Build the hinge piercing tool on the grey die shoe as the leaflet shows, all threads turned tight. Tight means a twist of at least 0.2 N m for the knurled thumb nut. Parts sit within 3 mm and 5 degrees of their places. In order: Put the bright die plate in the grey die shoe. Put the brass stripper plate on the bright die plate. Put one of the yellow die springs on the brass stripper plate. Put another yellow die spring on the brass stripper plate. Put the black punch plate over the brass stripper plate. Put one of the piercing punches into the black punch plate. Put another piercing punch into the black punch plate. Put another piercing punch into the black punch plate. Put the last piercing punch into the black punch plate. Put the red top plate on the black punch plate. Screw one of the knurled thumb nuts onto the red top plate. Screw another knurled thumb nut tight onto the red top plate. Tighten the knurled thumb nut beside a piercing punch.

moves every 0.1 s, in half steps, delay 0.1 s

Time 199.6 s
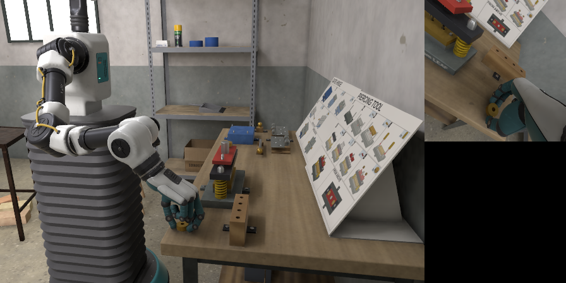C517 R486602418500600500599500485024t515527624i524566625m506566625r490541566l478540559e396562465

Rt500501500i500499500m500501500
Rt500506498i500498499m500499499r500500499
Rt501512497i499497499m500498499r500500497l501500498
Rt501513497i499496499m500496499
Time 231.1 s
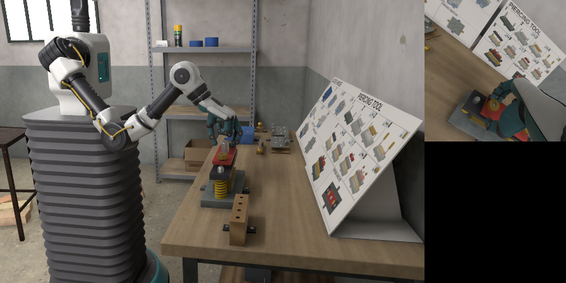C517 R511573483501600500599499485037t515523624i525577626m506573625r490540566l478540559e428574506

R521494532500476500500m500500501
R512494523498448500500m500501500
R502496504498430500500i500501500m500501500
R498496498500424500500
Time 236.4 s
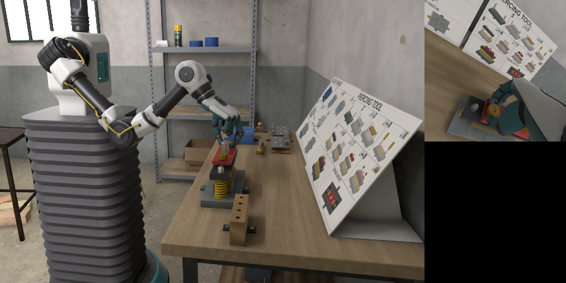C517 R513573485501600500595499470022t516530624i524566625m505567625r490543555l478542551e432573514

Rt499481500i500517500m501517500l500499503
Rt499486500i500511500m501510500r500498507l501498505
Rt499495500r500499504l500499503
Rr500500502
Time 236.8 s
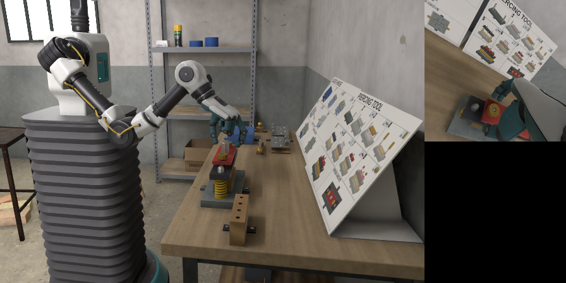C517 R513573485501600500595499469057t516512624i524583625m506584625r490541560l478540554e432573514

Rr500500502l500500502
hold
Rr500500502
Rr500500502l500500502
R498494502r500500502
hold
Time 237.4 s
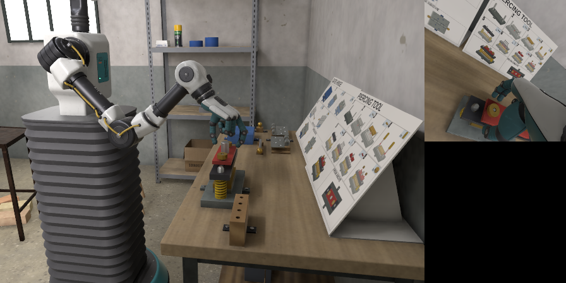C517 R514573485501600500595499469058t515511624i524583625m506583625r490541565l478540559e432573514

R498490502
R498480502
R498466502l501499500
R498448504499500494500
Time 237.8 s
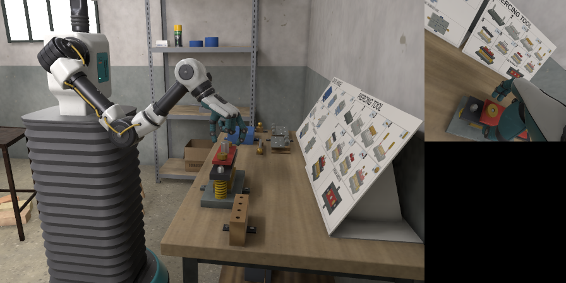C517 R513571485501600500595499469058t515511624i524583625m506583625r490541566l478540559e432573514

R496434504495500486500
R485424507492498477500
R473426508490496471500
R455436510491496469500
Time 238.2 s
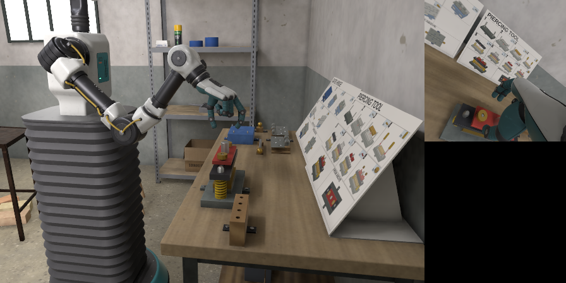C517 R512558486512599497595487471058t515511624i524583625m506583625r490540566l479539559e434571514

R439446511491496469500
R429458514491496469500
R426466516491496469500
R430472516492498473500
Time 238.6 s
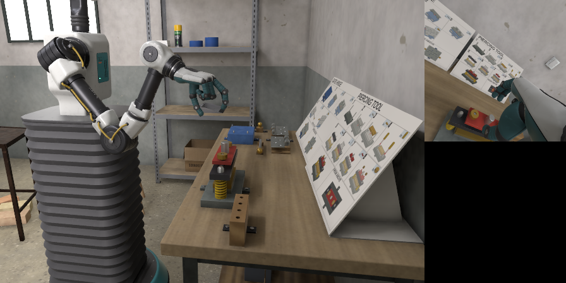C517 R501548487534593491590464475058t515511624i524583625m506583625r490540566l479539559e426577512

R439476513494498477500
R451480510
R465484509498498496500
R481490506
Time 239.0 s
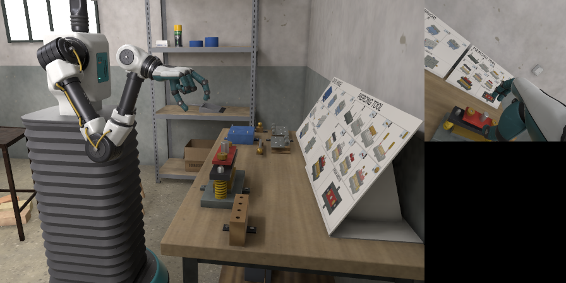C517 R490543489547588488585452477058t515511624i524583625m506583625r490540566l479539559e415584509

hold
hold
hold
hold
R504500502500496502500t500506500i500495500m500495500
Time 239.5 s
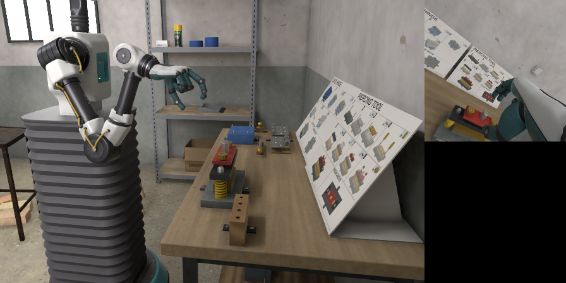C517 R488543489546588488585452478058t515511624i524583625m506583625r490540566l479539559e414584508

R510504501499492506500
R518514498497484510500i500495500m500495500
R524520498497478512500t500504500i500495500m500495500
R530526497497472516500t500504500m500495500
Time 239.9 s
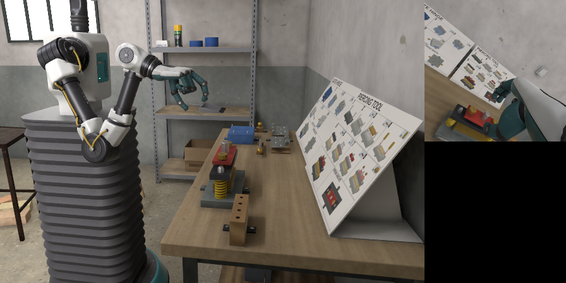C517 R490544489544589489587454481049t515515624i524578625m506579625r490540566l479539559e413583503

R532528497497470516500t500499500i500500501m500499500
R533530495496468518500t500508499i500497500m500496499r500500499
R532530497498468518500t500502500i500499500m500499500r500499500
R532528497498468518500t500508499i500495499m500495499r500500499l500501499
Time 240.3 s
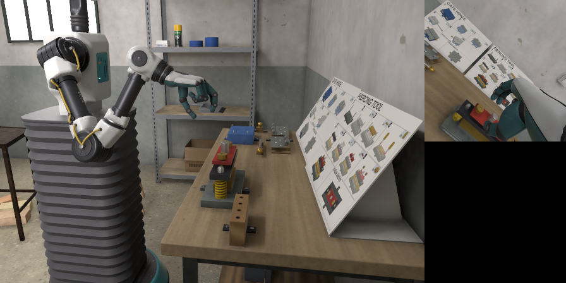C517 R497552488534594495594466503042t515519624i524575626m506575625r490540566l479539559e411578492

R534530497496468518500t500498500i500500501m500501500r500500501l500501500
R535528495497468516500i500501500
R535530495497468516500l500500501
R531530495496470518500
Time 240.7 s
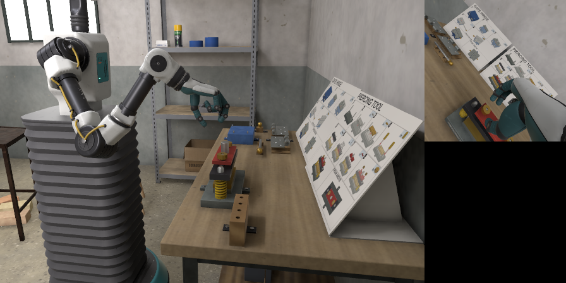C517 R504558486522598500594479525037t515522624i524573626m506573625r490540566l479540559e417573489

R530530497496470518500
R530528499497470516500
R528526498497472514500
R522522500497478512500
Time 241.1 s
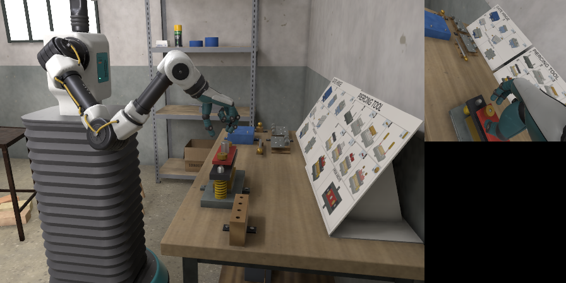C517 R510566485509600501589491546039t515520624i524574625m506574625r490540566l479539560e426568491

R514516501497484510500
R508510501497488506500
R506508503498490504500
R504508502500492504500
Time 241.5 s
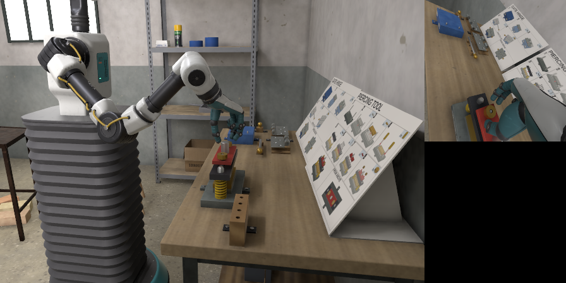C517 R513570485502600501582498557039t515520624i524574625m506574625r490540566l479539560e432564494

R502508502
R500506500
R496506502498500500500
R494502499
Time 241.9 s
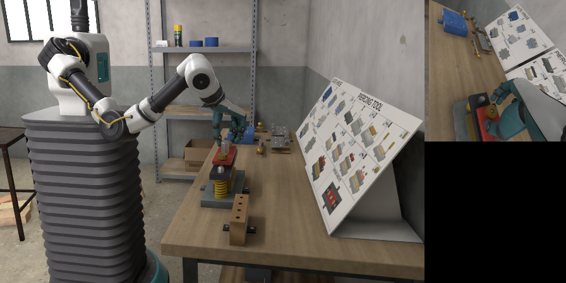C517 R514572485500600501580500560039t515520624i524574625m506574625r490540566l479539560e433563494

R494498501
hold
R496496502
hold
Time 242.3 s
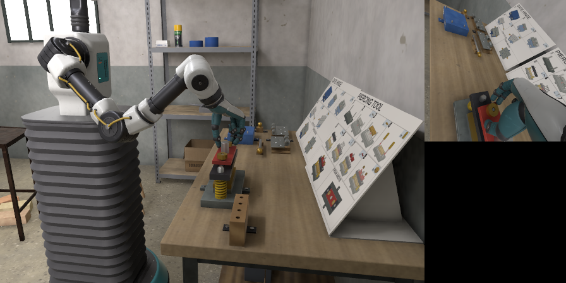C517 R513573484500600500580500560039t515520624i524574625m506574625r490540566l479539560e432563494

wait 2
Rt500504500i500496500m500496500
hold
Ri500496500m500496500
Rt500503500i500496500m500496500
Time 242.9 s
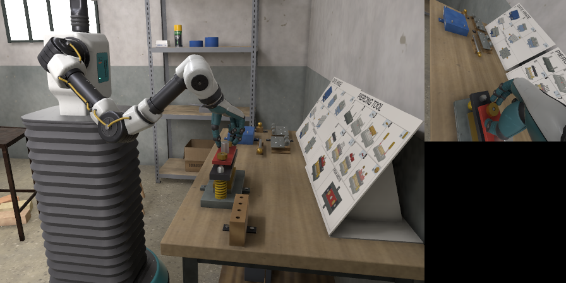C517 R513573484500600500580500560034t515523624i524571625m506571625r490540566l479539560e432563494

Ri500496500m500496500
Rt500503500i500496500m500496500
Rt500503500i500496500m500501500
Ri500501500
Rt500503500
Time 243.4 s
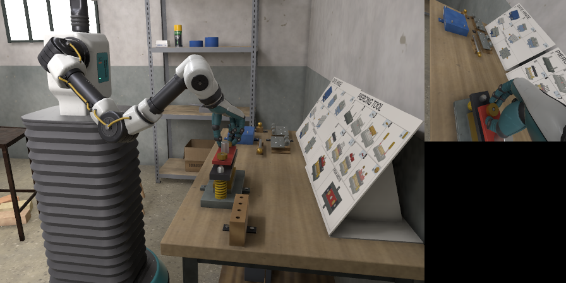C517 R513573484500600500580500560025t515527624i524566625m506568625r490540566l479539560e432563494

Rt500503500
Rt500503500
Rt500500501
Rt500507498i499495499m500496499r500500499l500500499
Rt502521492i498488497m500489496r500500497l500500497
Rt504533485i498482494m500483493l501500497
Rr500500497
R500496504500506500500i498483494r500500497l501501498
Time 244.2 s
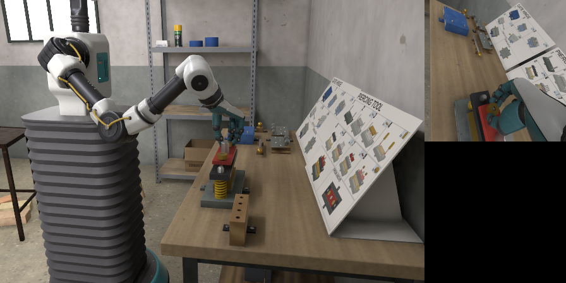C517 R513573484500600500580500560018t516533623i524565625m506566624r490540564l479539557e432563494

R498496504500518500500m499484494r500500497l501500498
R498496504500528500500t504531486r500500497l500500498
R498496504500532500500r500500497l500500498
R500496504500532500500
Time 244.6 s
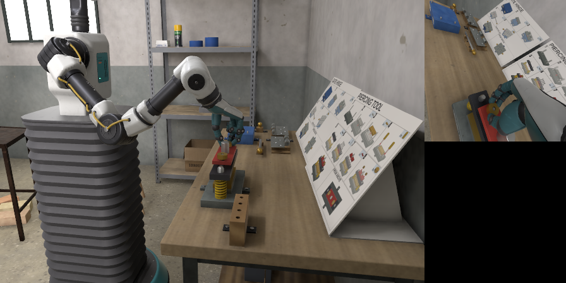C517 R513573484500600500586500551018t514533623i525565625m506566625r490540561l479540555e431565495

R500496504500530500500r500501497l500501498
R500496502500530500500t509531486m499483493l500501498
R500496502498532500500
R500496502498528500500t512532485i496486495r499501499l500501499
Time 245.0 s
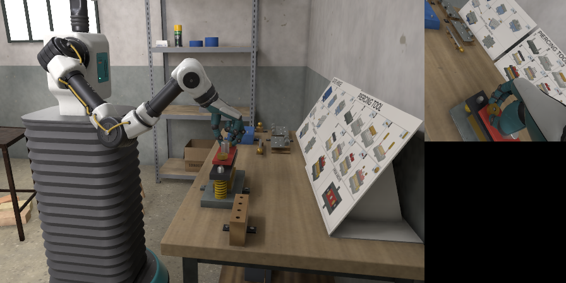C517 R513573485500600501596500529017t510533623i525563624m506567625r490541557l479541552e430569498

R500496502500520500500
R500496502500514500500
R498496502500512500500t514531485i496484494r500502499
R498496502498512500500
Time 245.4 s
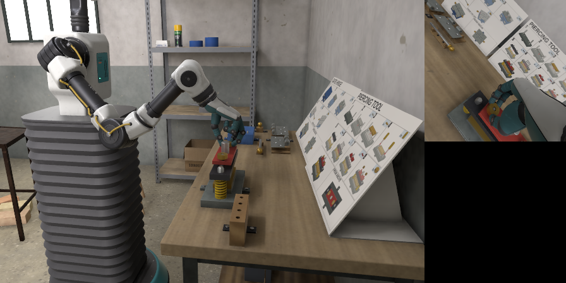C517 R513573485500600501599500516017t510533623i525564625m505566625r490542557l478542551e429570501

R500496502498512500500
R500496502500512500500
R500496502500512500500t514532485
R498496502500498500500
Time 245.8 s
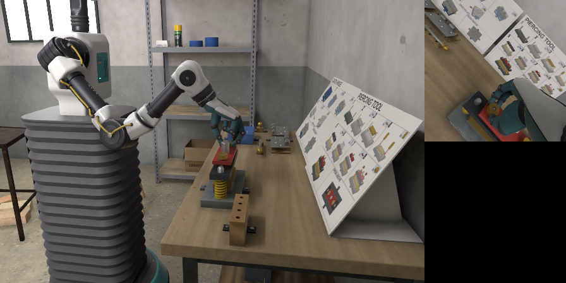C517 R513573485500600501600500509017t511533623i525564625m505566625r490543556l478542551e429571503

hold
Rt514532484
hold
Rt504530486m501483492
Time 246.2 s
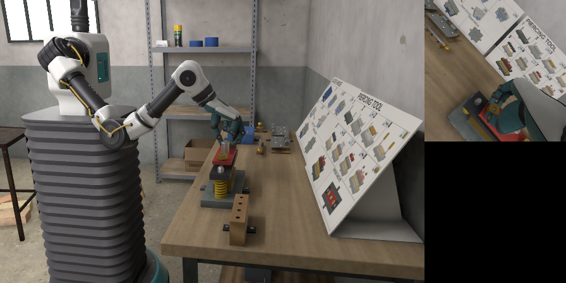C517 R513573485500600501599500511015t522535623i524563624m504566625r490543556l478542551e429571503

Rt493524488i498487495m501485493
Rt492510496i499487496m500485494
hold
R490496495498504500500i498486495
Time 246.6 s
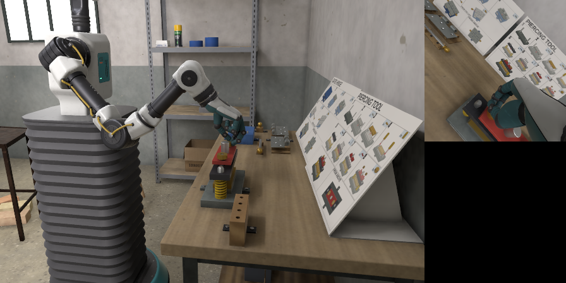C517 R514573486501600501599499511000t528554615i523560624m506562624r490543556l478542551e430571503

R490496495498514502500t492512494i497484494m500484493
R490498495496524502500
R491498493496530502500m500483492
R491498493498532502500t492513493i498484494m500482492
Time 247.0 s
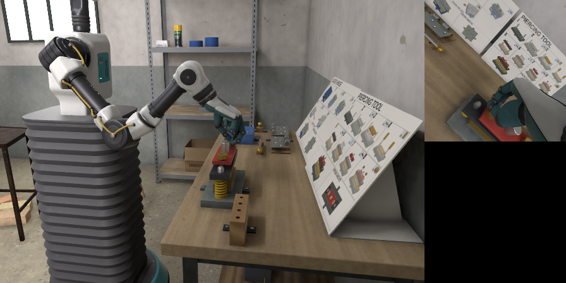C517 R514573486501600500600499501000t528554617i522559624m506563625r490543556l478542551e430572505

R491498493498534502500
R491498493498532502500i498483494
R491500493498526502500t493514492m498481491
R488500495498518502500i499482493m497481491
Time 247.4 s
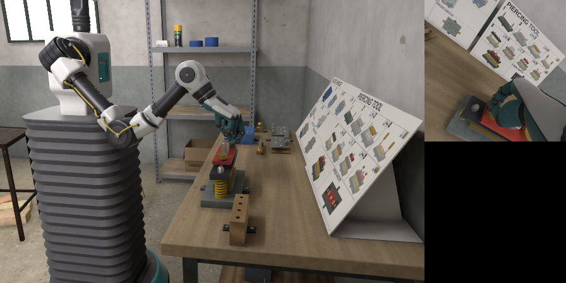C517 R514573486501600500598499480000t527554617i522559625m508563625r490543556l478542551e431573511

R488500495498514502500t493514492
R488500495500512502500
R488500497500512504500t492515492m499481491
R488500497498514504500
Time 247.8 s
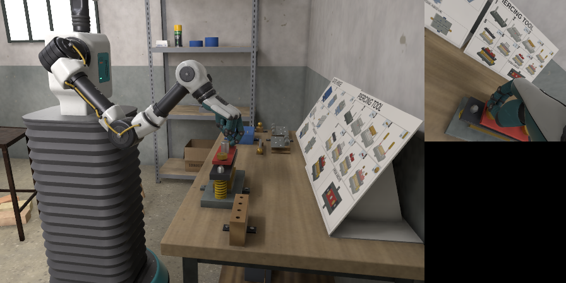C517 R514573485501600500596499472000t528554617i525559625m506562625r490543556l478542551e432573513

R490502499498520502500
R490502499500528502500
R490502499500532502500
R490502499498530502500
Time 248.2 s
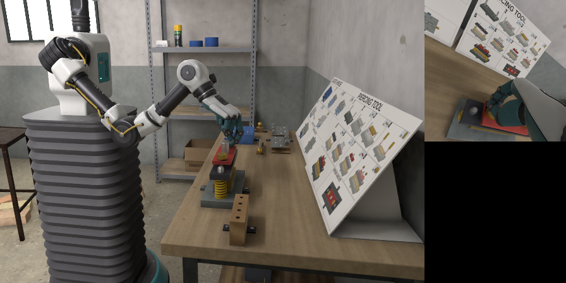C517 R514572485501600500592499460000t528554617i525559625m508562626r490543556l478542551e433573517

R488502499498520502500i496482493
R488502499500510504500t492516491
R488502501500504504500
Ri495481492m497480491
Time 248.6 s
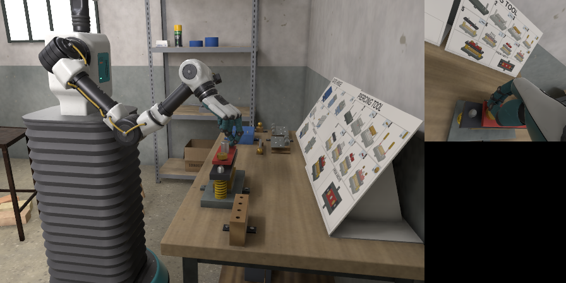C517 R515572485501600500585499448000t528555617i525560626m508562625r490543556l478542551e434573520

hold
R490500501t496510494i496484493m497484492
R496496500t492489504i500499498m498497497r500499502l501498502
R496490500t489470507i501516500m498514499r500499505l501498507
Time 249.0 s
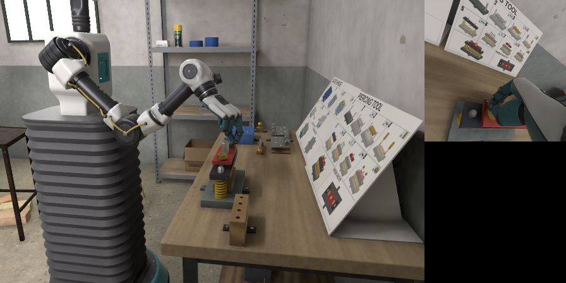C517 R515572485501600499585499448000t527555617i523560625m508561626r490543556l478542551e434572520

R496486500t489462507i501522500m499520500r500498506l500498505
R496480502t489460507m499522501
R500474502t493464500i500510500m499511500r500500502l500500502
R500454504498498496500t498486500r500500502
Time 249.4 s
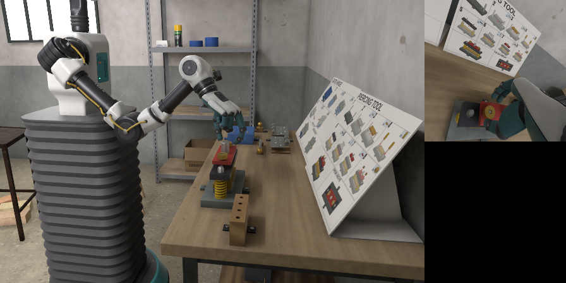C517 R514570484500600499585499447044t517521625i524580625m507579625r490541562l478539557e435571520

R496440504495492490500t500498499r500500502
R485432507492488481500t501506500r500500502l500500502
R473432508488484475500t501504500r500500502
R461440511489482471500
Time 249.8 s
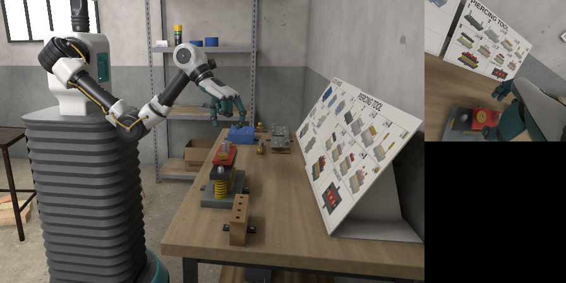C517 R513558485509599495587490453059t514510624i524583626m506583625r490541565l478539559e437569519

R447448511489482471500r500499501l501500500
R437460513489482471500
R433468512487482471500
R435474512488482473500
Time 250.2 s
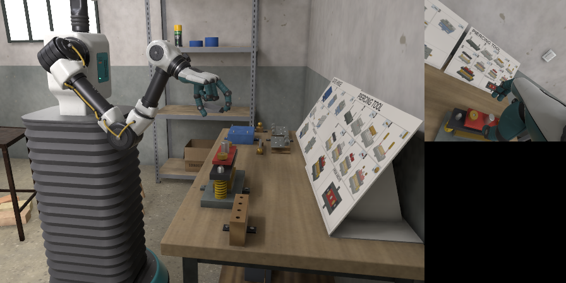C517 R503549486531594489588467466058t515510624i524583626m506583625r490540566l479539560e430576517

R439476513490484475500
R445478513492488481500
R455480512
R471486510
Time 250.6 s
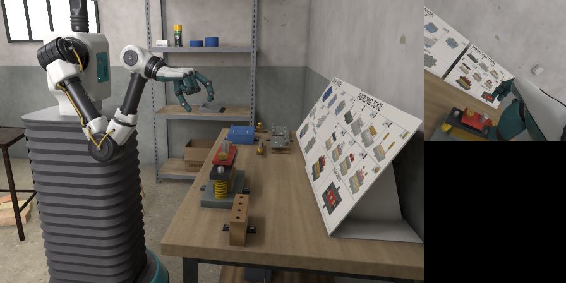C517 R492544488547587486584452477058t515510624i524583626m506583625r490540566l479539560e416583511

R488492505
hold
hold
hold
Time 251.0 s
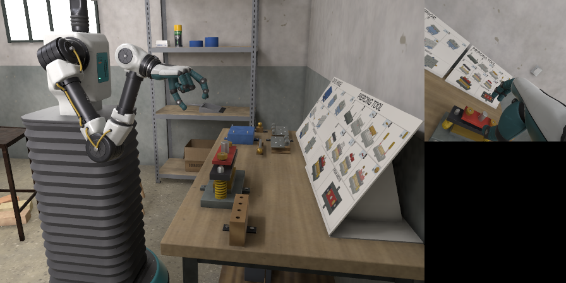C517 R490543489546588487585452477058t515510624i524583626m506583625r490540566l479539560e415584509

R498496504500498500500
hold
hold
hold
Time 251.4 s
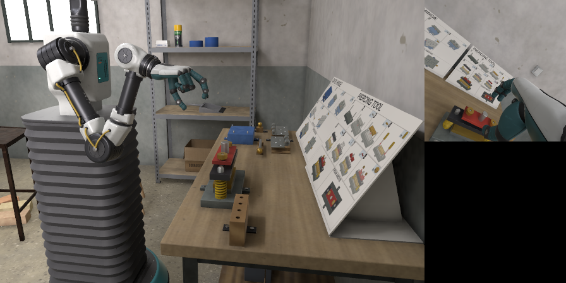C517 R490543489546588487585452478058t515510624i524583626m506583625r490540566l479539560e414584508

hold
hold
hold
hold
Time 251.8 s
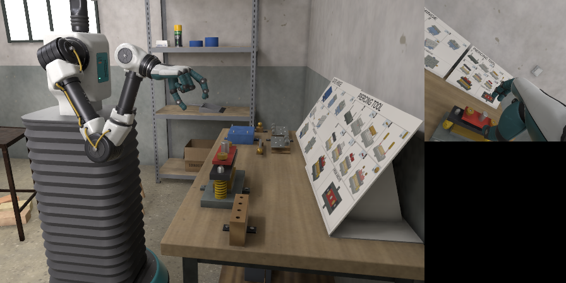C517 R490543489546588487585452478058t515510624i524583626m506583625r490540566l479539560e414584508

hold
hold
hold
hold
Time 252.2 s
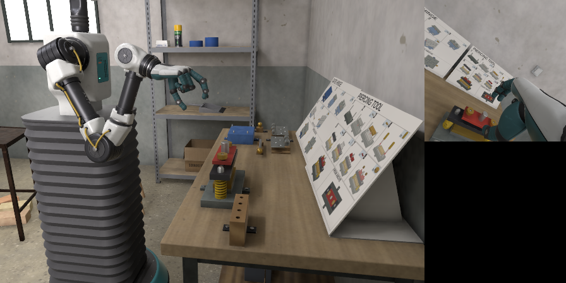C517 R490543489546588487585452478058t515510624i524583626m506583625r490540566l479539560e414584508

done
